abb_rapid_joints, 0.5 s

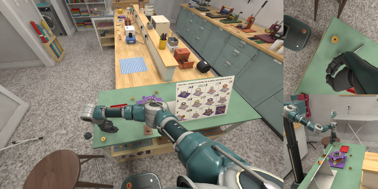R joints 56 -5 -88 70 52 -100 -2, 410 99 78, -12 -79 -60, 16 58 -80, 1, tips 16 41 121, 23 57 123, 6 58 123, -10 40 65, -21 39 59. Torso joints 875. Base. Head -10 50. Camera 131 -14 732, 63 -11 -77, -18 -98 0
MoveAbsJ [56.0,-5.1,-88.0,70.4,52.2,-99.7,-1.6], vmax, fine, tool0;
g_MoveTo 1.3;
Set_thumb [16.2,41.4,121.1];
Set_index [22.6,57.0,123.3];
Set_middle [6.3,58.4,123.0];
Set_ring [-10.0,40.1,64.9];
Set_little [-21.5,39.2,58.7];
Set_torso [875.0];
Set_base [0.0,0.0,0.0];
Set_head [-10.1,50.0];

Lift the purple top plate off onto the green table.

MoveAbsJ [56.1,0.2,-110.2,78.1,29.8,-112.5,-26.9], vmax, fine, tool0;
g_MoveTo 14.0;
Set_thumb [15.4,31.9,124.1];
Set_index [24.1,61.7,125.5];
Set_middle [6.4,61.7,125.4];
Set_ring [-9.7,40.0,66.5];
Set_little [-21.4,39.2,59.7];
Set_base [-0.1,0.1,0.0];
